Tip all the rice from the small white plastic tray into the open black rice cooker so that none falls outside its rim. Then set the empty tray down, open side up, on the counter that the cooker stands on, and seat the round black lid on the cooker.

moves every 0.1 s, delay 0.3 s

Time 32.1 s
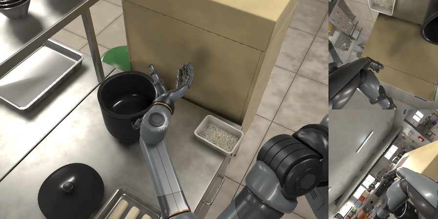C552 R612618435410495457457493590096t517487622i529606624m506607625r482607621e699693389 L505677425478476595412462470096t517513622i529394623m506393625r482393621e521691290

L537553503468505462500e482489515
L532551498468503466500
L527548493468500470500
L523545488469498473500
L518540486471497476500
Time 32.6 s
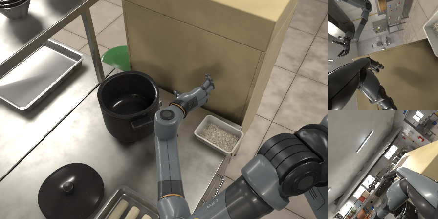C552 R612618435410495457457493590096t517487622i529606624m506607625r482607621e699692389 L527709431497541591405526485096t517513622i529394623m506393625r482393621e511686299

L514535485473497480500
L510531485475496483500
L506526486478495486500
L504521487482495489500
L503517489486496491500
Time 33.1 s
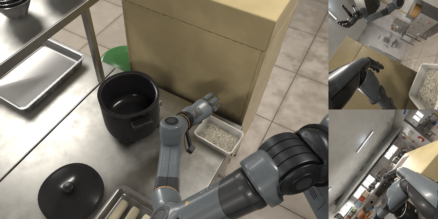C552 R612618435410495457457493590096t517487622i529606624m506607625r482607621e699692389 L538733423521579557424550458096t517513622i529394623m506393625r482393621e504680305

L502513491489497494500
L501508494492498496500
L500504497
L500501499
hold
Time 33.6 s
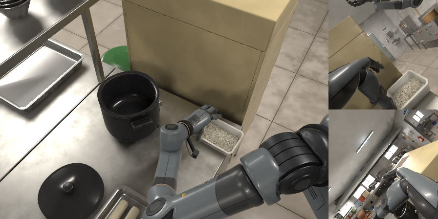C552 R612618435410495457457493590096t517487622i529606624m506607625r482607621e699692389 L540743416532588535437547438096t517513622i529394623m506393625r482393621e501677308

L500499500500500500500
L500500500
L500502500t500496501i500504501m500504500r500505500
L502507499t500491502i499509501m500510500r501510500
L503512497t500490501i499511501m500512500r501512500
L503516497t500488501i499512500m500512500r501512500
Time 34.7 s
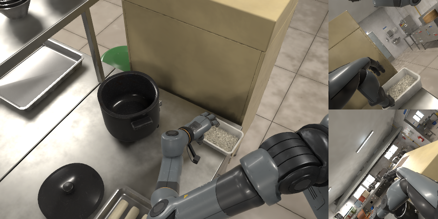C552 R612618435410495457457493590096t517487622i529606624m506607625r482607621e699692389 L542751414533588534438547437067t517496624i527412625m506411625r484412621e503680308

L505520496t500498500i500504500m500505500r500504500
L505519497t500498500m500502500
L504517499t500497499i500504499
L503515501t500499500i500501500
L504513502t500499500i500499500
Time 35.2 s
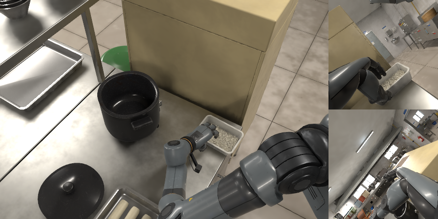C552 R612618435410495457457493590096t517487622i529606624m506607625r482607621e699692389 L544763412533588534438547437043t517484624i526424625m506424625r485424621e508687309

L504512503
L504510503
L502508503
L502506503
L502504502
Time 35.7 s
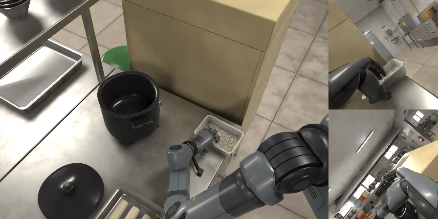C552 R612618435410495457457493590096t517487622i529606624m506607625r482607621e699692389 L547771413533588533438547437041t517482624i526425625m506425625r485425621e512692311

hold
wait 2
Lt500495500i500504500m500505500r500505500
Li500505500
Lt500495500m500505500r500505500
Lt500496500i500505500m500505500r500505500
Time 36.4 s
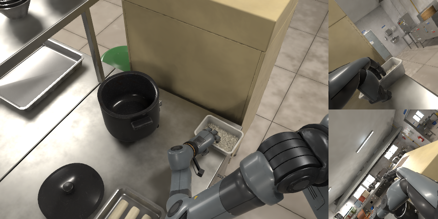C552 R612618435410495457457493590096t517487622i529606624m506607625r482607621e699692389 L547773414533588533438547437041t517482624i526425625m506425625r485425621e514694313

Lt500496500i500505500m500505500r500505500
Lt500496500i500505500m500505500r500505500
Lt500495500i500505500m500505500r500505500
Lt500495500i500505500m500505500r500505500
Lt500495500i500505500m500505500r500505500
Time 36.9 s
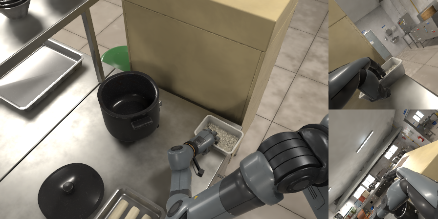C552 R612618435410495457457493590096t517487622i529606624m506607625r482607621e699692389 L547773414533588533438547437027t517476624i525432625m506433625r486432621e514694313

Lt500495500i500505500m500505500r500505500
Lt499495500i500501500m500505500r500505500
Lt499495500i500499500m500505500r500505500
Lt500495500m500506500r500506500
Lt500495500m500500499r500506500
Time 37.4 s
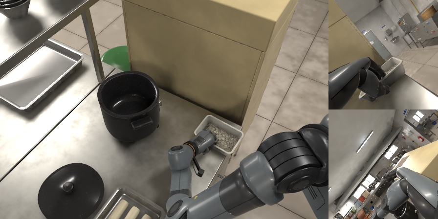C552 R612618435410495457457493590096t517487622i529606624m506607625r482607621e699692389 L547773414533588533438547437013t517469624i525438625m506440625r486440621e514694313

Lt500495500
Li500501500m500500499r500501500
Lt501490496i499507498m500505499r500502499
Lt503478490i499514495m500509497
Lt505469483i499518492m500511495r500504498
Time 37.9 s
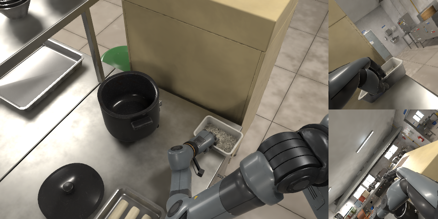C552 R612618435410495457457493590096t517487622i529606624m506607625r482607621e699692389 L547773414533588533438547437005t517462624i525438625m506444624r487447622e514694313

Li499515493m500511495r500505498
Lt504472486i499515494r500506497
Lt504473486
hold
Lr500504498
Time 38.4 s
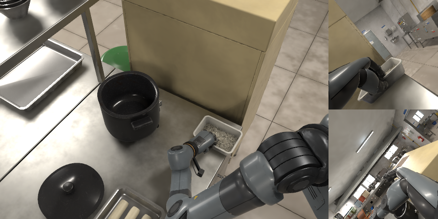C552 R612618435410495457457493590096t517487622i529606624m506607625r482607621e699692389 L547773414533588533438547437000t517457622i525442624m506446624r487448621e514694313

hold
L500496500
L499487500
L498478499500499499500
L495469500500498499500e489487488
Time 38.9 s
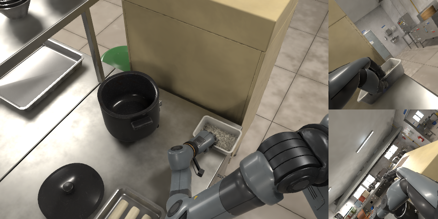C552 R612618435410495457457493590096t517487622i529606624m506607625r482607621e699692389 L547773414533588533438547437000t517458622i525442624m506446624r487449620e514694313

L490463501499496498500
L481459502498493497500
L474458503497491496500
L469459503497490495500
L467460504497489495500t503473486i499516493m500511494r500503499
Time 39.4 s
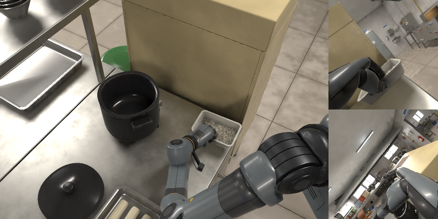C552 R612618435410495457457493590096t517487622i529606624m506607625r482607621e699693389 L545761414533588533441547434000t517458622i525442624m506446624r487449620e508687309

L466460504496488495500
L467460504496488495500
L467460504496488495500
L467460504496488495500
L467461504497489495500
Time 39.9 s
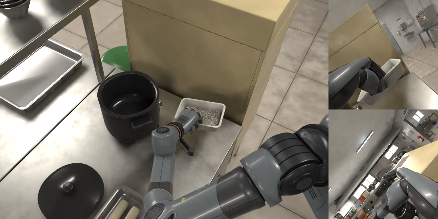C552 R612618435410495457457493590096t517487622i529606624m506607625r482607621e699693389 L528738416533588534459546421000t517458622i525442624m506446624r487449621e499672303

L467465505497489495500
L466473505496488495500
L467483504496488495500
L470491504497490496500
L475497503497491497500
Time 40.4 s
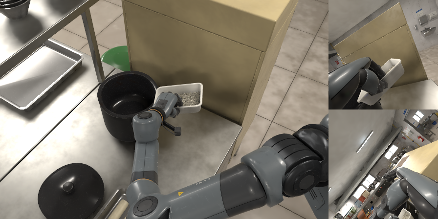C552 R612618435410495457457493590096t517487622i529606624m506607625r482607621e699693389 L509717419534588535482542411000t517458622i525442624m506446624r487449621e494655300

L479499503498492497500
L485499502498494498500
L493499501
hold
hold
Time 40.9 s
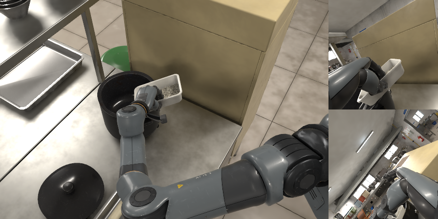C552 R612618435410495457457493590096t517487622i529606624m506607625r482607621e699693389 L494712421534587535503536407000t517458622i525442624m506446624r487449621e492649301

Lt503474487m500512494r500502499
L500499499501500500500
hold
hold
hold
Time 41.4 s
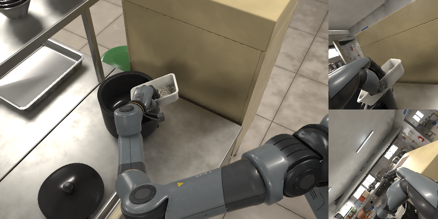C552 R612618435410495457457493590096t517487622i529606624m506607625r482607621e699693389 L492712421533588535505535407000t517458622i525442624m506446624r487449621e492648302

hold
hold
hold
hold
hold
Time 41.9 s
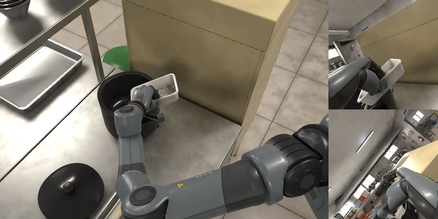C552 R612618435410495457457493590096t517487622i529606624m506607625r482607621e699693389 L492712421533587535505536407000t517458622i525442624m506447624r487449621e492648302

hold
hold
Lt502474487i499517493m500513493
hold
L499498502500499497500
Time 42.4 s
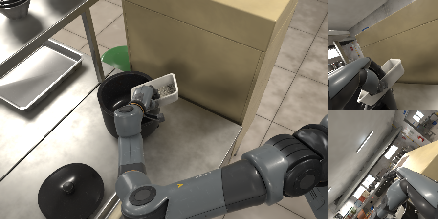C552 R612618435410495457457493590096t517487622i529606624m506607625r482607621e699693389 L492712421533587535505536407000t517458622i525442624m506447624r487449621e492648302

L498497505500497493500
L497495508499495490500
L495494509499493488500
L495493510499493486500e499505506
L496493510499492485500e499505506
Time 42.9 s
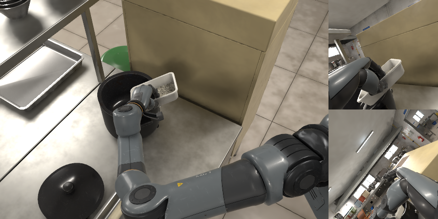C552 R612618435410495457457493590096t517487622i529606624m506607625r482607621e699693389 L492712422537586536509535407000t517458623i525442624m506447624r487449621e492649303

L495493511499492484500e499505507
L495493511499492484500
L494493510499492484500
L494494509499492485500
L492494507500492486500
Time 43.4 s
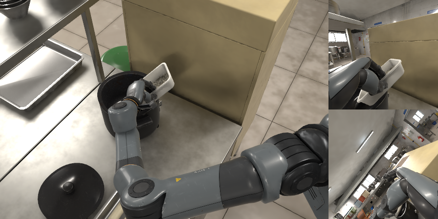C552 R612618435410495457457493590096t517487622i529606624m506607625r482607621e699692389 L490708428553575540530527409000t517458623i525442624m506447624r487450620e491650307

L491494505500493487500
L492495504500493487500
L492496504501493488500
L492496503501494489500
L492495503500495490500
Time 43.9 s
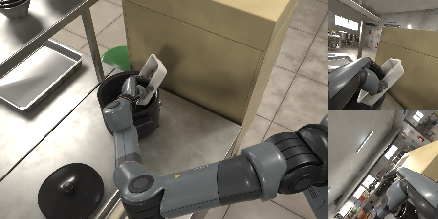C552 R612618435410495457457493590096t517487622i529606624m506607625r482607621e699692389 L487704433566558547549514414000t517458622i524442624m506447624r487450620e491652309

L493496503500494489500t502475488i499517492m500513492r500501500
L493496503501494489500
L493497502501494489500
L492497502501494490500r500499500
L491498501502494490500
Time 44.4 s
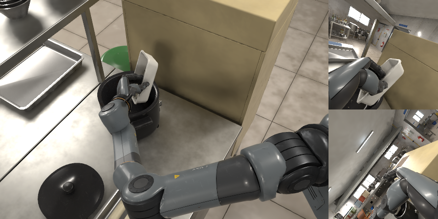C552 R612618435410495457457493590096t517487622i529606624m506607625r482607621e699692389 L482702435571543556561502421000t517458623i524442624m506447624r487450620e491654310

L491498499503495489500r500502499
L492499498503495489500
L492498499503494490500
L492499499503494489500
L492499498503494489500
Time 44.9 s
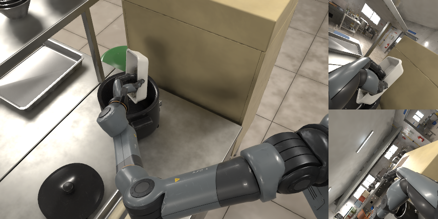C552 R612618435410495457457493590096t517487622i529606624m506607625r482607621e699692389 L478700436572526564568491427000t517459623i524443623m506447623r487449621e492658310

L492499498503494490500
L492499499503494490500
L492499499503495489500
L492500498503495489500
L493501497504494490500
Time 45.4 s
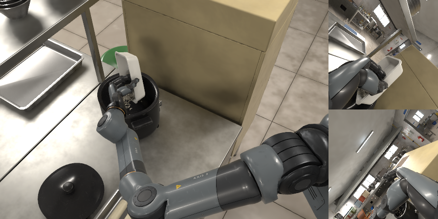C552 R612618435410495457457493590096t517487622i529606624m506607625r482607621e699692389 L473699436568509573573480435000t517459623i524443623m506448623r487451620e494663308

L494503495505494490500
L495503495505494490500
L495503495505494491500
L495503495505494491500
L495503495505494490500
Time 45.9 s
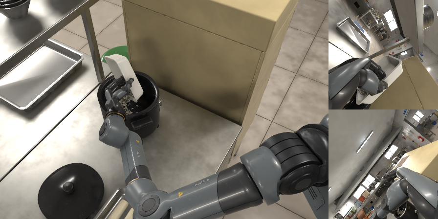C552 R612618435410495457457493590096t517487622i529606624m506607625r482607621e699692389 L469699435560491580574470441000t517459623i524443623m506448623r487451620e497669306

L495503495505495490500
L495504495505495491500
L495503496505495491500i499514494
L496503496504495492500e512516499
L497502497504496494500e511514499
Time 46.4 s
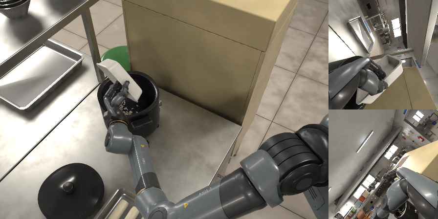C552 R612618435410495457457493590096t517487622i529606624m506607625r482607621e699692389 L466700432548474584574461446000t517459623i524443623m506448623r487451620e502678304

L498501498503497495500
L498499499
hold
hold
hold
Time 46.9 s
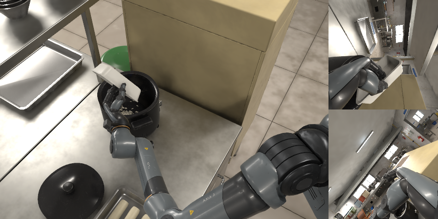C552 R612618435410495457457493590096t517487622i529606624m506607625r482607621e699693389 L463701430536462585573455448000t517459623i524443623m506448623r487451620e507685304

hold
hold
L503497502499502503500
L505493503497504507500
L506490504495506510500r500502499
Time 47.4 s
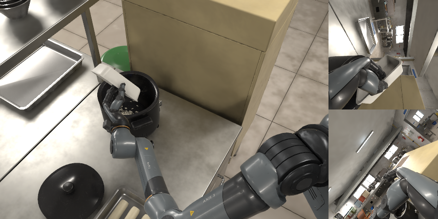C552 R612618435410495457457493590096t517487622i529606624m506607625r482607621e699693389 L463701430536461585573455449000t517459623i524443623m506448623r487451620e508685303

L506489505493507511500
L507487507493508513500
L509486507493508514500
L510486507493508514500
L511488505493509514500
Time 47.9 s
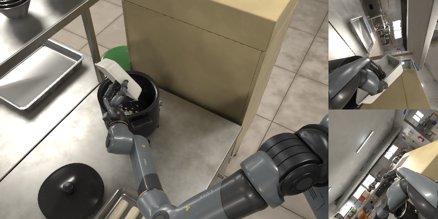C552 R612618435410495457457493590096t517487622i529606624m506607625r482607621e699693389 L466698432547473584574461446000t517459623i524443623m506448623r487451620e502678303

L515493499493508515500
L519499493493507516500
L523504488494506517500
L526506485495505517500
L528508484496505517500
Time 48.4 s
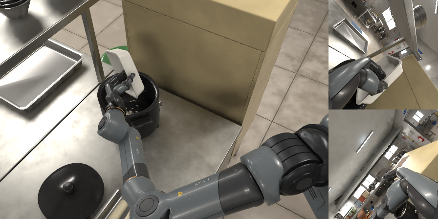C552 R612618435410495457457493590096t517487622i529606624m506607625r482607621e699693389 L472693434564498577574473438000t517459623i524443623m506448623r487451620e495663304

L528508484496505516500
L528509484495505516500
L528509484495505517500r500503498
L528509484495506517500
L528508484495506516500
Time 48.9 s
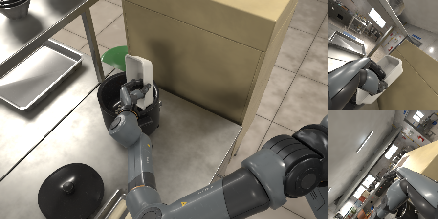C552 R612618435410495457457493590096t517487622i529606624m506607625r482607621e699693389 L486697426567527570574490433000t517459623i524443623m506448623r487451620e497658295

L529508485495505516500
L529509485495505516500
L529509484495506516500
L528510484495506516500
L528512485495505517500
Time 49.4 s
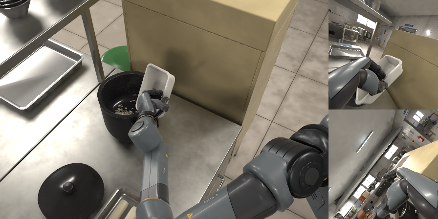C552 R612618435410495457457493590096t517487622i529606624m506607625r482607621e699693389 L501703417560554559567506426000t517459623i524443623m506448623r487451619e500655286

L527516486495505517500
L523526488495505516500e503506498
L519536490495505516500e502513501
L516543492495505516500e503521505
L515546493495505516500e504525506
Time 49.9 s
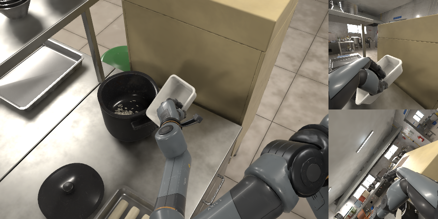C552 R612618435410495457457493590096t517487622i529606624m506607625r482607621e699693389 L515710408544576548556518419000t517459623i524443623m506448623r487451619e503652280

R500500500 L516546493495505516500e506527507
L516546492495505517500e508527507
L516547492495505517500e510528507
L515546492495505516500e512529507
L512544493496504513500e514528507
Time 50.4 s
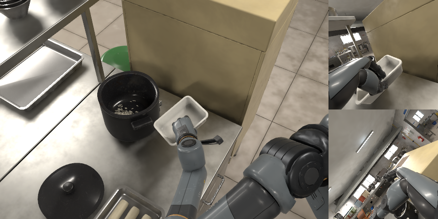C552 R612618435410495457457493590096t517487622i529606624m506607625r482607621e699693389 L524734403523590537541525412000t517459623i524443623m506448623r487451619e506664283

L510541495496503510500e515525506
L507537497497502507500e516523505
L503532498e516520503
L501527499500501501500
L500522499
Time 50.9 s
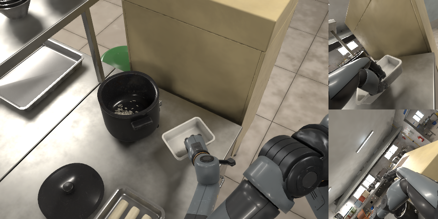C552 R612618435410495457457493590096t517487622i529606624m506607625r482607621e699692389 L531758398500596528526527407000t517459623i524443623m506448623r487451619e513680286

L499516500
L499511500
L500506500
hold
hold
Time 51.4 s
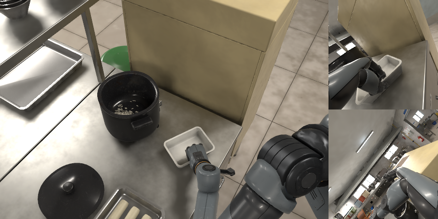C552 R612618435410495457457493590096t517487622i529606624m506607625r482607621e699693389 L532772398497596527524527407000t517459623i524443623m506448623r487451619e521689287

hold
L500500500t502480491i499511495m500509495r500502499
L500499500t501493498i500504499m500503499r500501500
Lt500501500i500499500m500499500r500499500
L500498500t500501500i500498500r500498500
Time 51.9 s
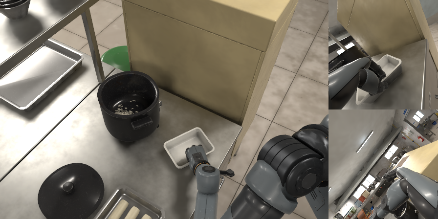C552 R612618435410495457457493590096t517487622i529606624m506607625r482607621e699693389 L532773398497596528524528407000t517459623i524443623m506448623r487451619e522690287

L500498499t500501500i500498500m500498500r500498500
L500497499t500501500i500498500m500498500r500497500
L500495499t500507499i501494500m500493500r499492500
L500493499t500515500i501488501m500487501r499486501
L500488498t500518500i502483501m500486501r498482501
